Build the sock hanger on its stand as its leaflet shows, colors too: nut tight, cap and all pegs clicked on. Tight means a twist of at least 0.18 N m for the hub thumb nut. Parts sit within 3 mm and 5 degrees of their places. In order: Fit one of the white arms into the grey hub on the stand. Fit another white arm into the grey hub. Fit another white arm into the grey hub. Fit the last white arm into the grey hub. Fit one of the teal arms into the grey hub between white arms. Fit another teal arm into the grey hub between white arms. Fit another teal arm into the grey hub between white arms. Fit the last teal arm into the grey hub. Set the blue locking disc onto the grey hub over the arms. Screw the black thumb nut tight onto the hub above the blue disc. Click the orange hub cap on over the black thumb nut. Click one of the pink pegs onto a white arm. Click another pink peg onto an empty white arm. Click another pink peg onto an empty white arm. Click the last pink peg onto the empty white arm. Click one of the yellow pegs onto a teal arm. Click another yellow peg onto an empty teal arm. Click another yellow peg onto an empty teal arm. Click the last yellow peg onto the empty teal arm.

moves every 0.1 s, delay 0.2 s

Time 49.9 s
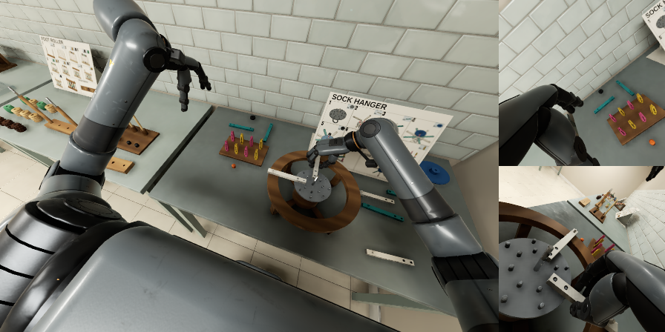C555 R559631346497600502405496532017t517531624i525565625m506564625r486543556e597594253 L453573369500600500465500406096t517513622i529394623m506393625r487460567e394584300

Rt500499500r500498506
R501499500t500499500i500501500m500501500r500499505
R504491499500498500500
R510484498500494500500r500500502
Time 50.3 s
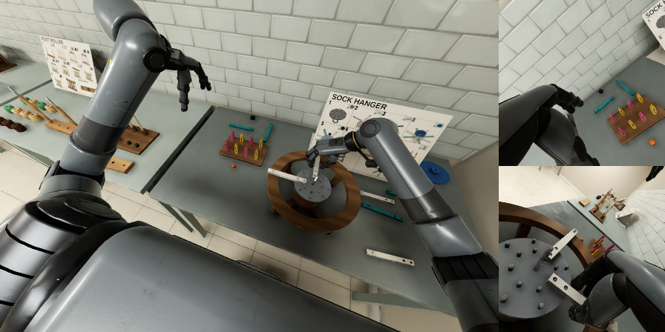C555 R559631346497600502405496532024t517527624i525567625m506567625r487540563e597594253 L453573369500600500465500406096t517513622i529394623m506393625r487460567e394584300

R522483493500486499500
R534486487500479499500
R541490479499474500500
R543495472499471500500
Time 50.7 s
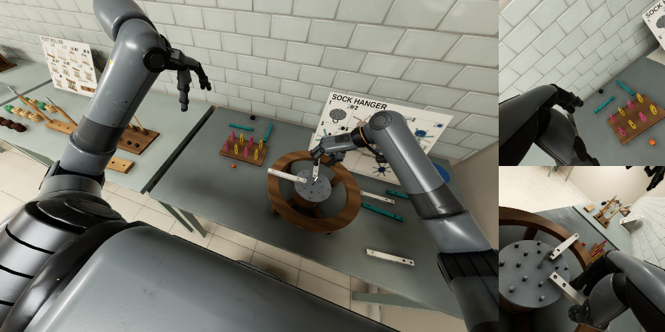C555 R564626344497600502402497522025t517526624i525568625m506568625r487540566e599590255 L453573369500600500465500406096t517513622i529394623m506393625r487460567e394584300

R542498466499470500500e515482495
R540501462499469500500e521473490
R538503457499469499500e525466484
R537506452499470499500e525464479
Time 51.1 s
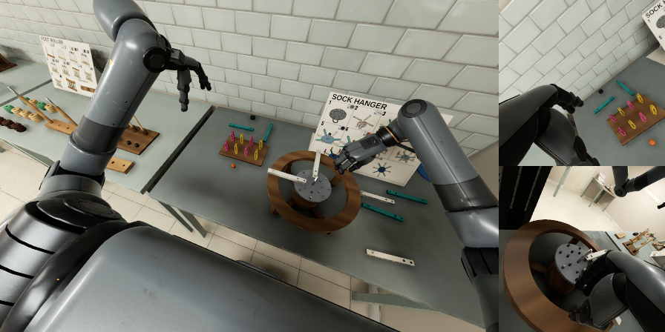C555 R582623333496600500402496480025t517526624i525568625m506568625r487540566e604583254 L453573368500600500465500406096t517513622i529394623m506393625r487460567e394584300

R534509448499470500500e523463475
R531511445499470500500e519467472
R528514443499472499500e515472469
R525517442499473500500e512477465
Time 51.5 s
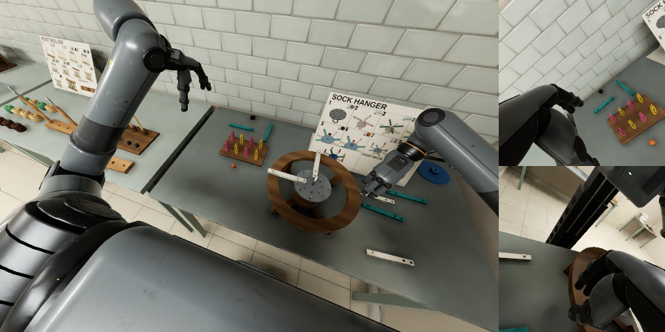C555 R598625313497600499421497439025t517526624i525568625m506568625r487540566e615568245 L453573369500600500465500406096t517513622i529394623m506393625r487460567e394584300

R522521442499475500500
R519526443499477499500
R514530450499480499500
R510533458499485500500
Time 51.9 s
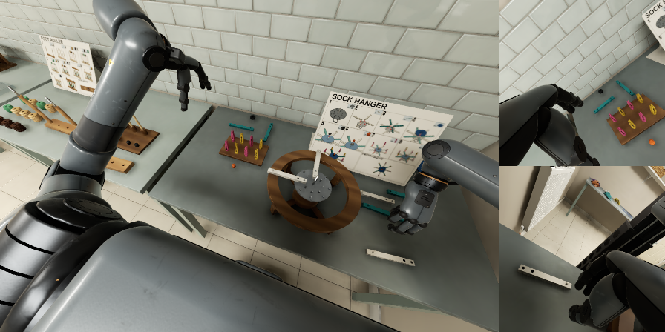C555 R609632288498600498451497413025t517526624i525568625m506568625r487540566e620558230 L453572369500600500465500406096t517513622i529394623m506393625r487460567e394584301

R506532473499491500500
R502526486499495500500
R500515495
hold
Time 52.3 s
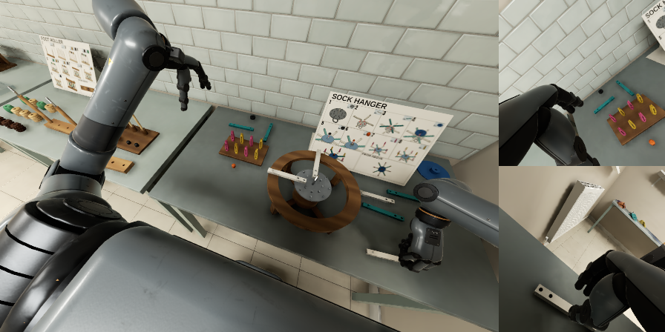C555 R614646270498600497472496404025t517526624i525568625m506568625r487540566e621557220 L453572369500600500465500406096t517513622i529394623m506393625r487460567e394584301

hold
hold
R500500500
R501501500
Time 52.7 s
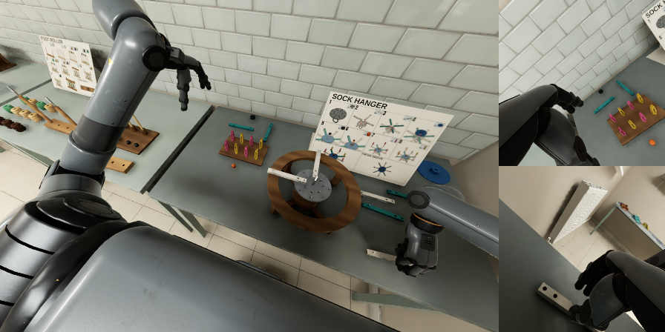C555 R614649269498600496474496403025t517526624i525568625m506568625r487540566e620559220 L453572369500600500465500406096t517513622i529394623m506393625r487460567e394584301

R502506501
R502512502500500499500
R502513502
R502512501
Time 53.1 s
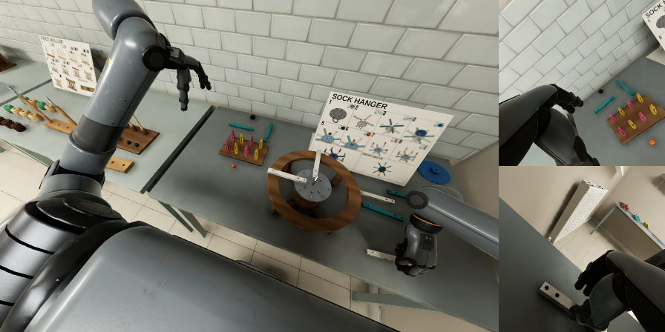C555 R614651269499600496474496403025t517526624i525568625m506568625r487540566e620560221 L453572369500600500465500406096t517513622i529394623m506393625r487460567e394584301

R500510500
R500508500t500504500i500497500m500497500
R500505500t500506500i500495500m500495500
R499503500t500506500i500495500m500495500
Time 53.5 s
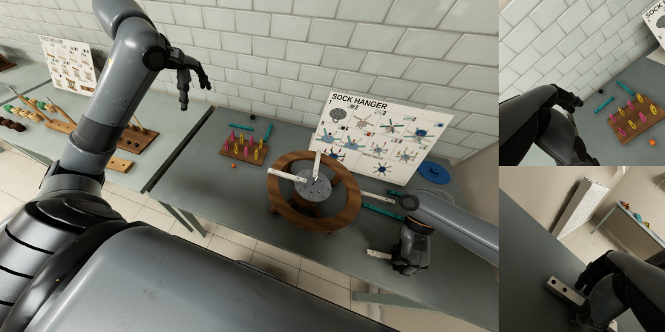C555 R615656269499600496474496404025t517526624i525568625m506568625r487540566e620563222 L453572369500600500465500406096t517513622i529394623m506393625r487460567e394584301

R499502500t500506500i500495500m500495500
Rt500506500i500495500m500495500
Rt500504499i499495500m500495500
Rt500505498i500498499m500499499
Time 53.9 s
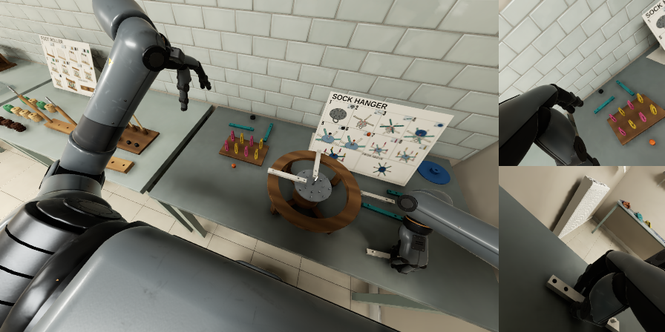C555 R615657270500600496474497403014t517531624i525562625m506562625r487540566e620564222 L453572369500600500465500406096t517513622i529394623m506393625r487460567e395584301

Rt500509497i500497498m500498498r500500499
Rt501514496i500496498m500497498r500500497
Rm500496498
Rr500500497
Rt501512497r500500497
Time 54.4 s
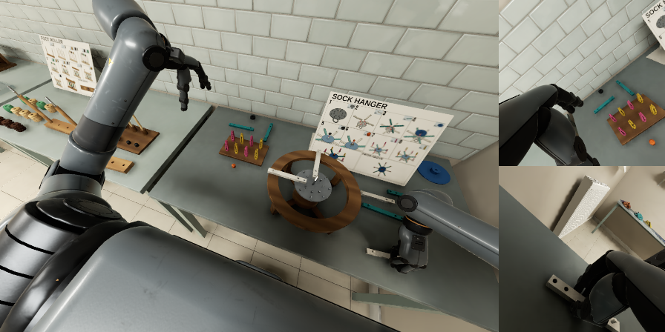C555 R615657270500600497474497403012t517532624i525561624m506561624r487540564e620564222 L453572368500600500465500406096t517513622i529394623m506393625r487460567e394584301

R500500498r500500497
R500498498r500500497
R500490499
R500480500t501511497i500494498m500495498r500501497
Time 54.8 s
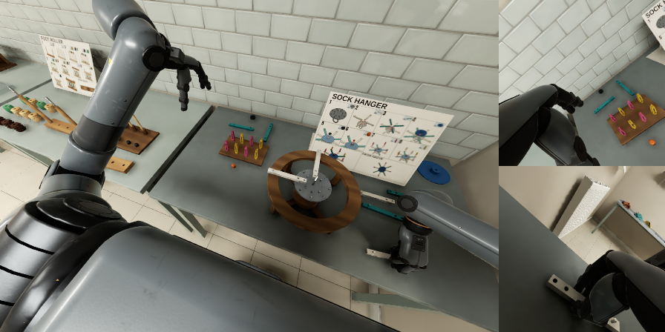C555 R615657269500600496474496403012t517533624i525561625m506561624r487540561e620564222 L453572369500600500465500406096t517513622i529394623m506393625r487460567e394584301

R500468500
R499460500
R500457500r500501499
R500458500
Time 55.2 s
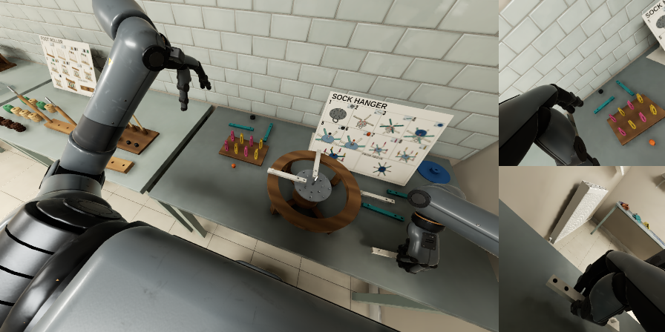C555 R615646269500600496474496403012t517533624i525561624m506561624r487541558e620559220 L453572369500600500465500406096t517513622i529394623m506393625r487460567e394584301

R500465500
R500475500
R500487500
hold
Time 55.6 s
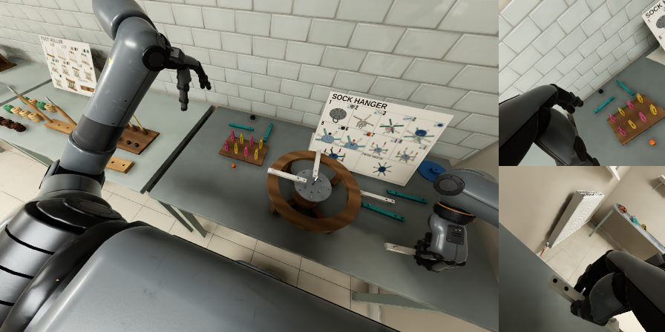C555 R615630270500600497474497403012t517533624i525561624m506561624r487542557e621549216 L453572369500600500465500406096t517513622i529394623m506393625r487460567e394584301

R500500500
hold
B500500499
B500500490
B500500474
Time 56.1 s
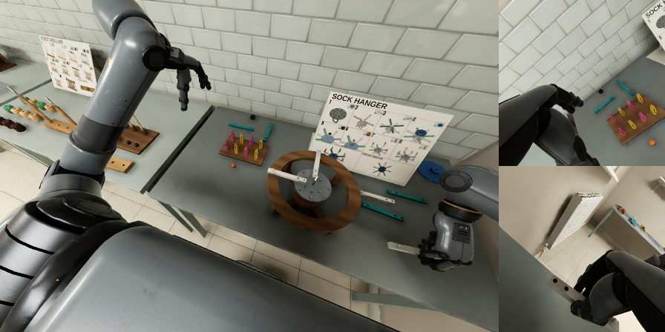C555 R615628269499600496474496403012t517533624i525561624m506561624r487542557e621548216 L453572369500600500465500406096t517513622i529394623m506393625r487460567e394584301

R501500499 L501500500 B500500455
L503500500 B500500442
R502501498 L504499499 B500500435
L502499499 B500500436
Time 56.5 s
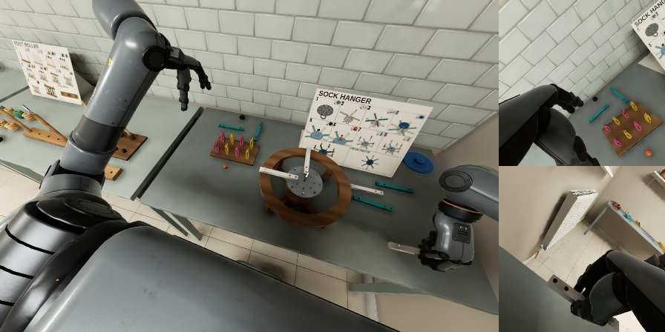C555 R615628269500600496474496403012t517533624i525561624m506561624r487542557e621548219 L454572369500600500465500406096t517513622i529394623m506393625r487460567e393584298

B500500441
B500500452
L498500500 B500500467
R499499501 L498500500 B500500485
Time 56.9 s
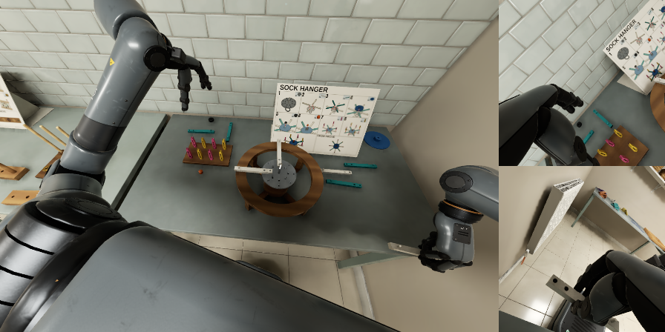C555 R615628269499600496474496403012t517533624i525561624m506561624r487542557e621548218 L454572369500600500465500406096t517513622i529394623m506393625r487460567e393584299

R499499502e500497502 L497500500
hold
hold
R500500500500499500500
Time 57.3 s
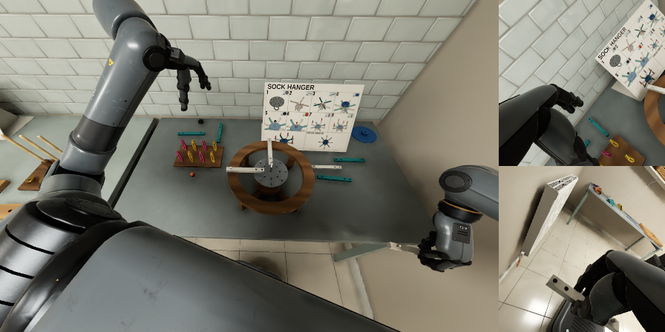C555 R615628270499600496474496403012t517533624i525561624m506561624r487542557e621547216 L453572369500600500465500406096t517513622i529394623m506393625r487460567e394584301

hold
hold
hold
hold
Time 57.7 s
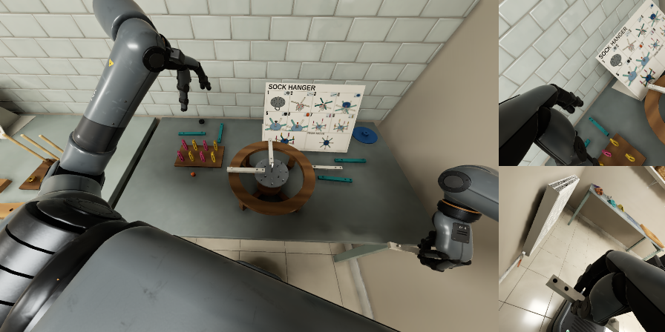C555 R615628270499600496475496403012t517533624i525561624m506561624r487542557e621547216 L453572369500600500465500406096t517513622i529394623m506393625r487460567e394584300

R497490502500503500500
R494481505500507500500t502511497r500501500
R487479512500515500500
R479482519500522500500
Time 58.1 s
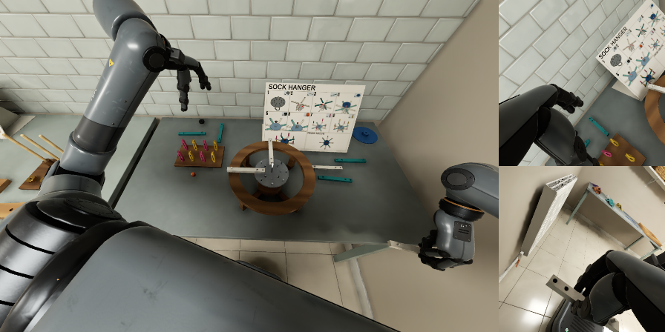C555 R614625270499600496472496404012t517533624i525561624m506561624r487542557e621547216 L453573369500600500465500406096t517513622i529394623m506393625r487460567e394584300

R474486523500527500500
R472489526500530501500
R472492525500532501500
R472493525500532501500
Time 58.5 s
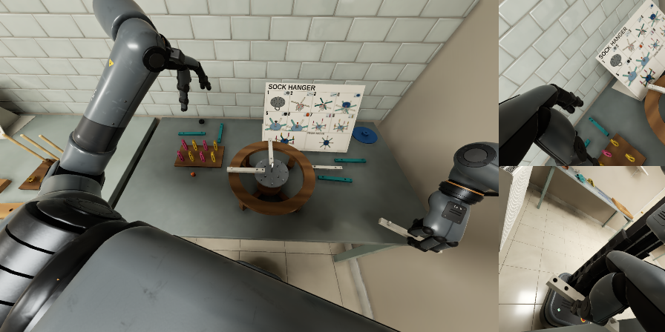C555 R604618279499600497441497419012t517533624i525561624m506561624r486543557e621546219 L453573369500600500465500406096t517513622i529394623m506393625r487460567e394584300

R471494526501532501500
R471495526501531501500
R471496526501531501500e500497501
R470497526501532500500e500495500
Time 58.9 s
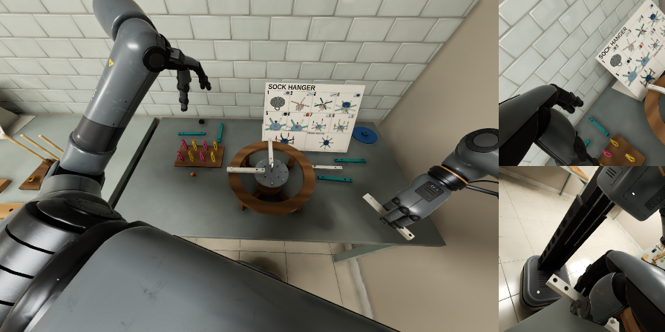C555 R592615290497600498410497456012t517533624i525561624m506561624r486543557e621547221 L453572369500600500465500406096t517513622i529394623m506393625r487460567e394584300

R471498525501532500500e500496499
R471498525501532501500
R471499525501532501500
R471500526501532500500
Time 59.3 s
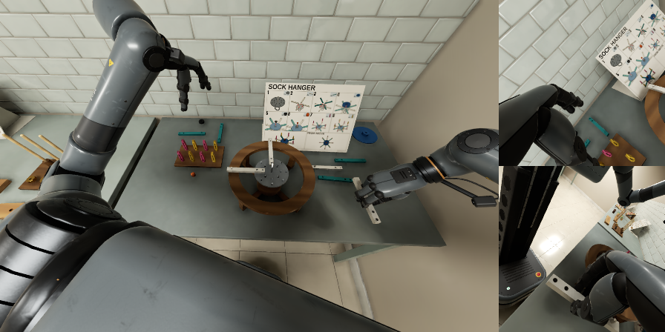C555 R579614302497600499400497502012t517533624i525561624m506561624r486543557e621546222 L453572369500600500465500406096t517513622i529394623m506393625r487460567e394584300

R471501526501531500500
R471501526501531500500
R470501526501531500500
R470501525502531500500
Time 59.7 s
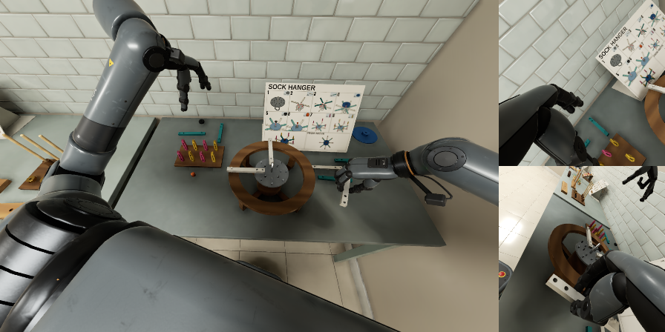C555 R567614313498600499412498548012t517533624i525561624m506561624r486543557e621547223 L453572369500600500465500406096t517513622i529394623m506393625r487460567e394584300

R469502525502531501500
R469503525502531501500
R470505526501532500500
R470506526501532500500
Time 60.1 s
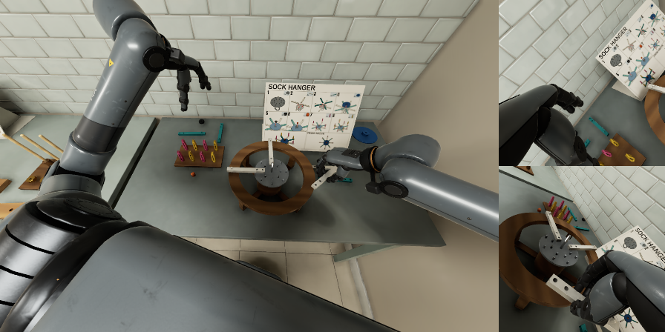C555 R554615325498600500443498582012t517533624i525561624m506561624r486543557e621553230 L453572369500600500465500406096t517513622i529394623m506393625r487460567e394584301

R472508525502530500500
R474511523502527499500
R479513517501521499500
R486514511501514500500e482517520
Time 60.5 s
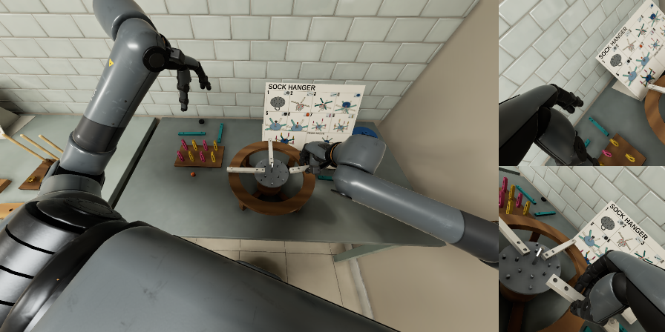C555 R542618336498600502486498599012t517533624i525561624m506561624r486543557e614571245 L453572369500600500465500406096t517513622i529394623m506393625r487460567e394584300

R493509506501507500500
hold
hold
hold
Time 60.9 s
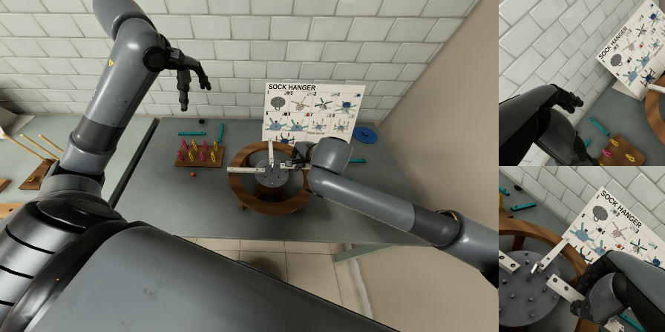C555 R537623340499600503504497600012t517533624i525561624m506561624r486543557e606579255 L453573369500600500465500406096t517513622i529394623m506393625r487460567e394584300

R499507499499500499500
R499513500
R499513500
R500509500
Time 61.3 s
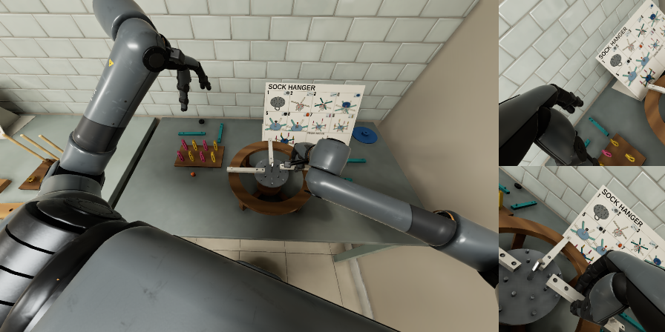C555 R537625340500600502504498600012t517533624i525561624m506561624r486543557e606579255 L453572369500600500465500406096t517513622i529394623m506393625r487460567e394584300

R500507500
R500506499
R500506499
R500506500
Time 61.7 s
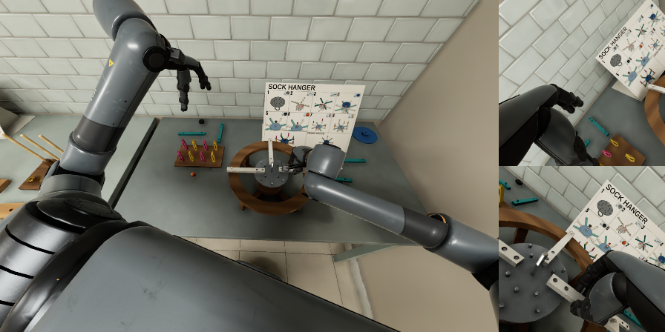C555 R537629340500600502504498600012t517533624i525561624m506561624r486543557e605581255 L453572369500600500465500406096t517513622i529394623m506393625r487460567e394584300

R500506500
R500504500
R500502500
hold
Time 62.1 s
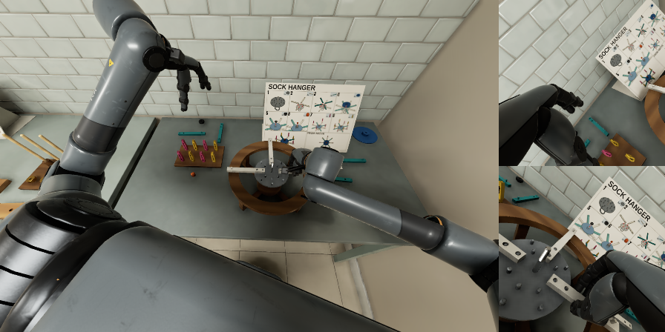C555 R537632340500600502504498600012t517533624i525561624m506561624r486543557e605583254 L453572369500600500465500406096t517513622i529394623m506393625r487460567e394584300

hold
R500501500499499500500
Rt501508498i500496499m500496499
Rt500503500i500499500m500499500
Rt500499500i500501500m500501500
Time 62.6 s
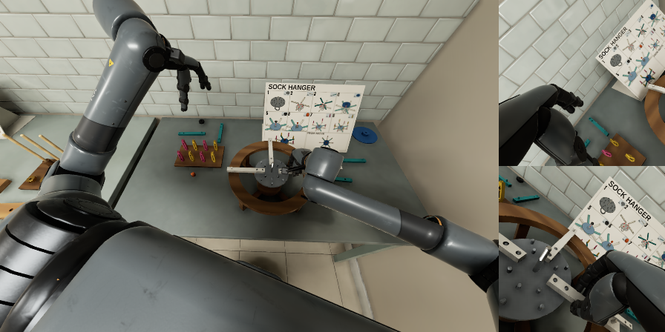C555 R537632340500600501503499600012t517533624i525561624m506561624r486543557e604583254 L453572369500600500465500406096t517513622i529394623m506393625r487460567e394584301

Rt500499500i500501500m500501500
Rt500498500i500502500m500502500
Rt500498500i500502500m500503500
Rt500495500i500504500m500504500r500499501
Rt500496499i500503500r500499505
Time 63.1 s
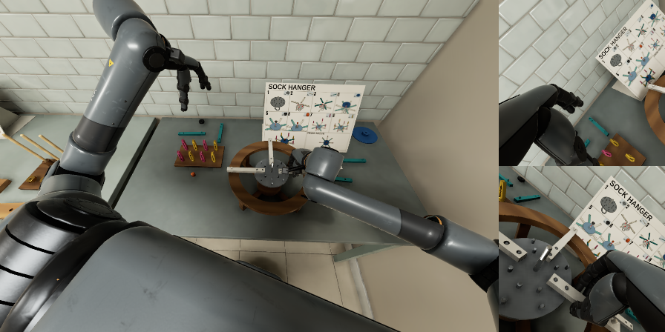C555 R537632340500600501503499600016t517531624i525563625m506563625r486543557e605583254 L453573369500600500465500406096t517513622i529394623m506393625r487460567e394584300

Rr500498506
Rr500498506
R500498501t500499500i500502500m500502500r500499505
R501491501t500499500
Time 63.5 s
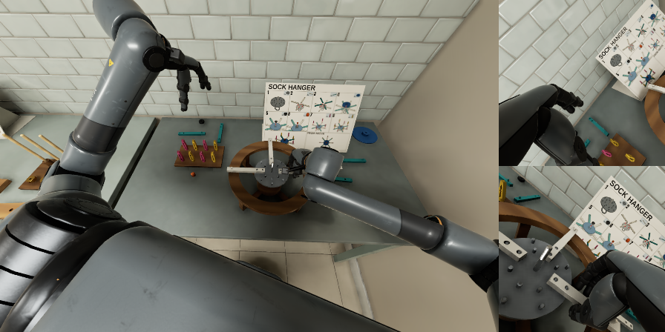C555 R537632340500600501503499600023t517527624i525567625m506567625r487541561e605583254 L453572369500600500465500406096t517513622i529394623m506393625r487460567e394584300

R505482502i500501500m500501500r500500502
R516477508
R528477515501500500500e512480497
R539483522e513479494
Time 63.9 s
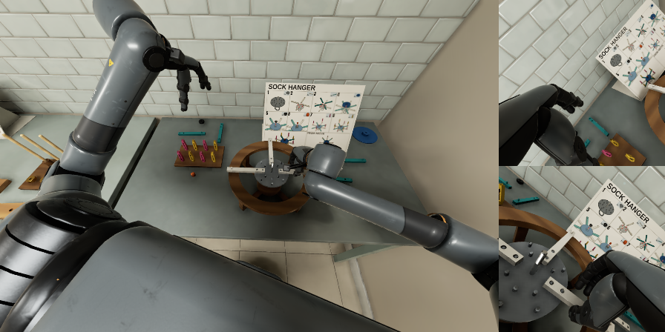C555 R537628340500600501503499600026t517526623i525568625m506568625r487540566e605581255 L453572369500600500465500406096t517513622i529394623m506393625r487460567e394584300

R548493526501501500500
R551505528
R550517527501501500500
R545527524
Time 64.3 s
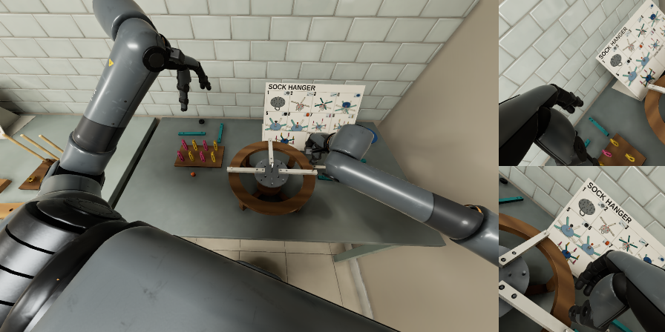C555 R554621349500600502503498600026t517526623i525568625m506568625r487540566e610573252 L453572369500600500465500406096t517513622i529394623m506393625r487460567e394584300

R538537520501501500500
R528543515
R518544510e491516503
R509538504e492514503
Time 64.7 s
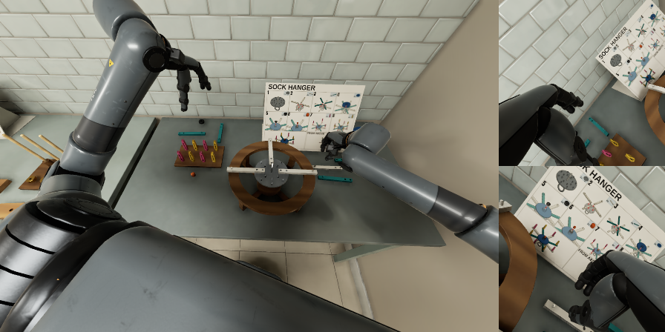C555 R573632360500600503504497600026t517526623i525568625m506568625r487540566e610575252 L453573369500600500465500406096t517513622i529394623m506393625r487460567e394584300

R502529501e493512501
R499516500
hold
hold
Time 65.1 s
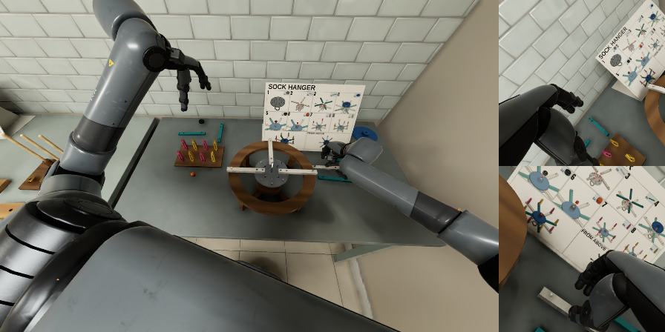C555 R579648363500600503505497600026t517526623i525568625m506568625r487540566e606580253 L453572368500600500465500406096t517513622i529394623m506393625r487460567e394584300

hold
hold
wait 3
R499508500501500500500
R498515500
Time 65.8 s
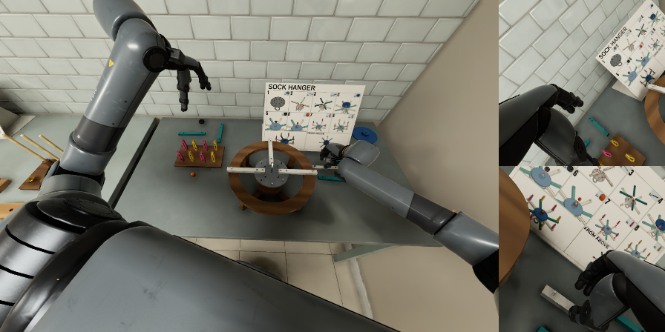C555 R579649363500600504505496600026t517526623i525568625m506568625r487540566e606581253 L453573369500600500465500406096t517513622i529394623m506393625r487460567e394584300

R499516500
R500513500
R500511499
R500508499t500502500i500497500m500497500
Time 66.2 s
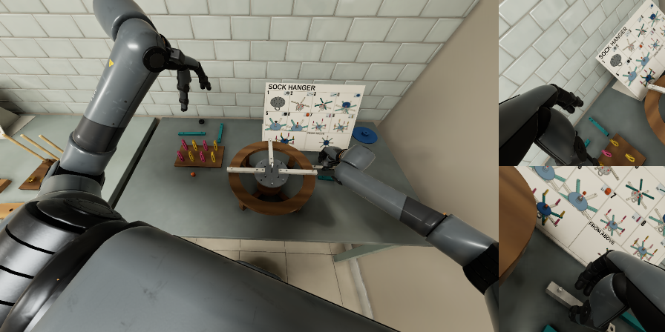C555 R578655363500600504505496600026t517526623i525568625m506568625r487540566e604584253 L453573369500600500465500406096t517513622i529394623m506393625r487460567e394584300

R500505500t500505500i500495500m500495500
R500503500i500495500m500495500
R500502500t500504500i499495500m500495500
Rt500504500i499495500m500495500
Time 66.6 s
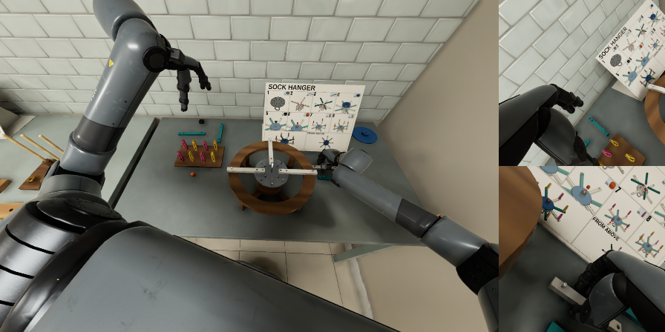C555 R578658363500600504505496600019t517529623i525565625m506565625r487540566e603586253 L453573369500600500465500406096t517513622i529394623m506393625r487460567e394584300

Rt500504500i499494500m500495500
Rt500499500i499494500m500499500
Rt500504499i500498499m500499499
Rt501509497i500498498m500497498r500500498
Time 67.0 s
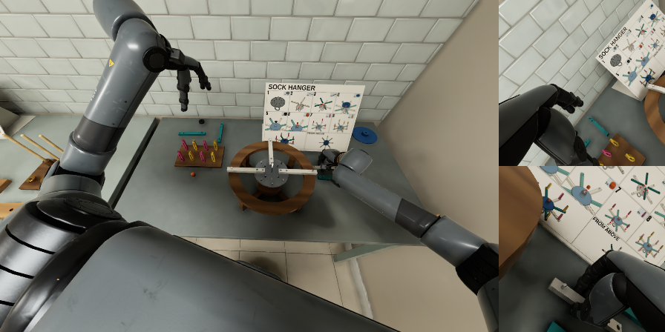C555 R578658363500600504505496600013t517530624i525559625m506560625r487540566e603586254 L453573369500600500465500406096t517513622i529394623m506393625r487460567e394584301

Rt501513497i500496498m500495498r500500497
Rm500496498r500500497
Rt501510497m500495498r500500497
R500500500t501510497i500494498r500500497
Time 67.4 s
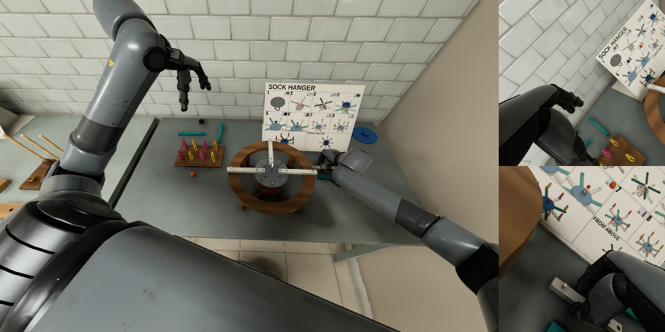C555 R578658363500600504505496600012t517531623i525560625m506560624r487540564e603586254 L453573369500600500465500406096t517513622i529394623m506393625r487460567e394584301

R500497500r500500497
R500488500
R500476500r500501497
R500462499500499500500
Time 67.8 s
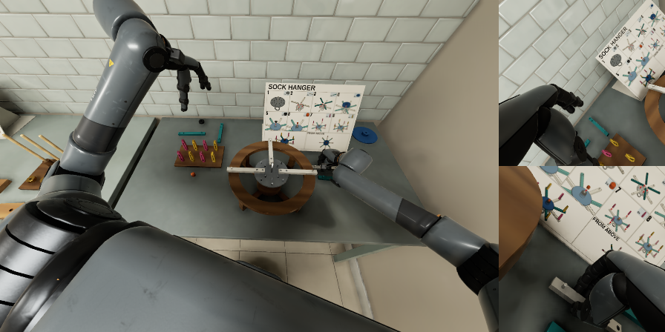C555 R578657362500600504505496600012t517531623i525559625m506560624r487540560e603586253 L453573368500600500465500406096t517513622i529394623m506393625r487460567e394584300

R497452497500497499500e515474498
R487449489500491499500r500501498e518469494
R476451481500483500500
R466459473499476500500
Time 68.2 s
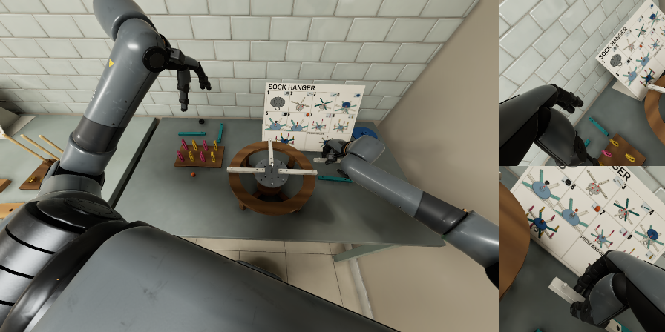C555 R577640362501600505501495600012t517531623i525559625m506559624r487541558e608579252 L453573369500600500465500406096t517513622i529394623m506393625r487460567e394584300

R459467468499472500500
R457476465499470500500
R457483466499470500500
R457488466499470501500
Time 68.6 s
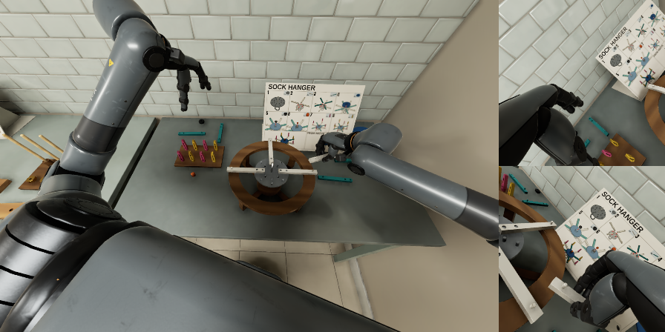C555 R561623350499600505465495594012t517531623i525559625m506559624r487542556e614566248 L453572369500600500465500406096t517513622i529394623m506393625r487460567e394584301

R457491466499470501500
R456493466499470500500
R457496466499470500500
R456499466499469500500
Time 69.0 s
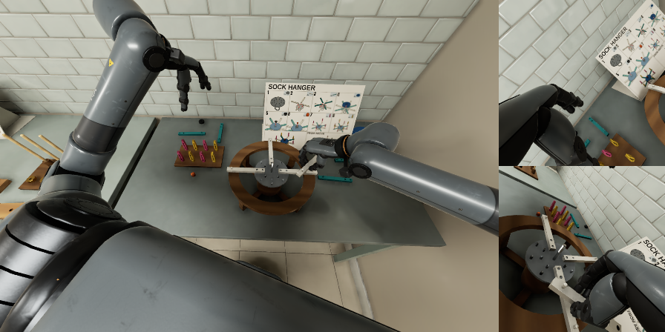C555 R543618335497600503428496569012t517531623i525559625m506559624r487542556e616560247 L453572369500600500465500406096t517513622i529394623m506393625r487460567e394584300

R456502467499470500500e492501519
R459505469499472500500e490503521
R464508472499475500500
R473511479499481500500
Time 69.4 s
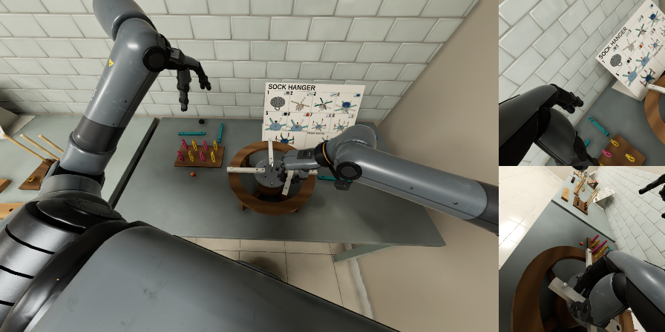C555 R524618320497600501405497531012t517531623i525559625m506559624r487542556e614559253 L453572369500600500465500406096t517513622i529394623m506393625r487460567e394584300

R482513486500488500500
R491509492500494501500
hold
hold
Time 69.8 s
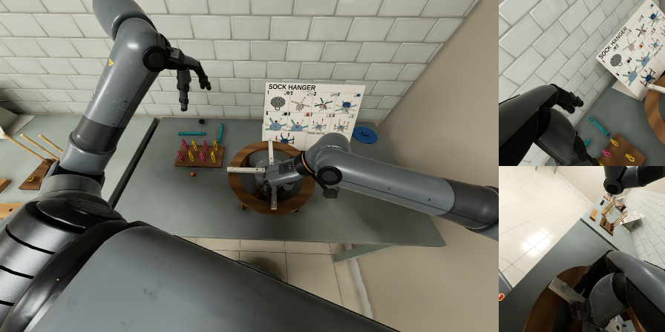C555 R513623312497600500400497507012t517531623i525559625m506559624r487542556e610563260 L453572369500600500465500406096t517513622i529394623m506393625r487460567e394584300

hold
R502505499499499500500
R504510499499498500500
R503511499500498500500
